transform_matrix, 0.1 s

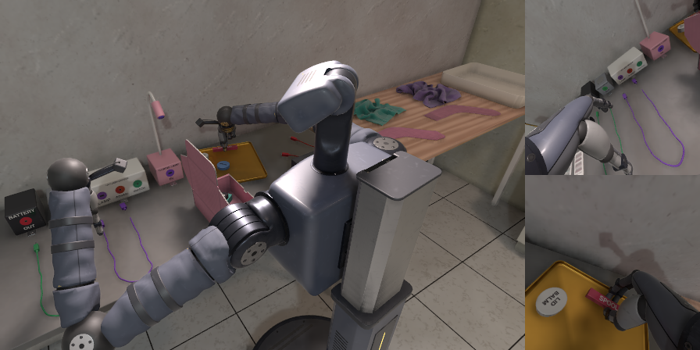R 763 -129 831, 1 0 -100, 90 -44 1, 12, tips 15 34 124, 23 61 125, 6 62 125, -10 42 57, -22 42 51. L 414 449 1004, 0 0 -100, -100 0 0, 96, tips 15 12 123, 23 -106 124, 6 -106 125, -10 -40 66, -21 -39 60. Base. Camera -367 470 1588, 66 -47 -58, -59 -81 -2
right matrix: 0.440 0.898 0.006 0.763 0.898 -0.440 -0.001 -0.129 0.001 0.006 -1.000 0.831; gripper: 0.012; thumb: 0.015 0.034 0.124; index: 0.023 0.061 0.125; middle: 0.006 0.062 0.125; ring: -0.010 0.042 0.057; little: -0.022 0.042 0.051
left matrix: 0.000 -1.000 -0.001 0.414 -1.000 0.000 -0.001 0.449 0.001 0.001 -1.000 1.004; gripper: 0.096; thumb: 0.015 0.012 0.123; index: 0.023 -0.106 0.124; middle: 0.006 -0.106 0.125; ring: -0.010 -0.040 0.066; little: -0.021 -0.039 0.060
base: 0.000 0.000 0.000

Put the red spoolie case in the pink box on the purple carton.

right matrix: 0.376 0.927 0.006 0.737 0.927 -0.376 -0.001 -0.116 0.001 0.006 -1.000 0.855; gripper: 0.000; thumb: 0.016 0.043 0.121; index: 0.023 0.057 0.124; middle: 0.006 0.057 0.123; ring: -0.010 0.043 0.057; little: -0.021 0.042 0.051
left matrix: 0.000 -1.000 0.000 0.414 -1.000 0.000 0.000 0.448 0.000 0.000 -1.000 1.004; little: -0.022 -0.039 0.059
